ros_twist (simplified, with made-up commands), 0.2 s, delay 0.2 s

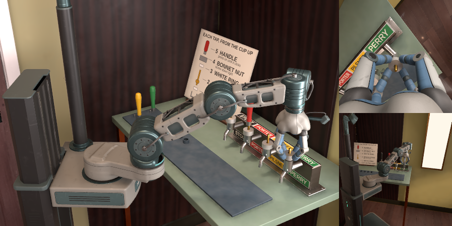R 681 13 149, 0 0 -100, -83 -56 0, 32, tips 0 -25 157, 26 0 157, 0 26 157, -26 0 157. Base. Camera 382 -1356 1011, -6 88 -46, 100 6 -2

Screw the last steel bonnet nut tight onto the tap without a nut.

twist: {linear: {x: 0.000, y: -0.001, z: -0.021}, angular: {x: 0.00, y: 0.00, z: 0.00}}
gripper: {position: 0.017}
thumb: {thumb_x: 0.000, thumb_y: 0.000, thumb_z: 0.000}
index: {index_x: 0.000, index_y: 0.000, index_z: 0.000}
middle: {middle_x: 0.000, middle_y: 0.000, middle_z: 0.000}
ring: {ring_x: 0.000, ring_y: 0.000, ring_z: 0.000}
cmd_vel: {linear: {x: 0.000, y: 0.000}, angular: {z: 0.00}}
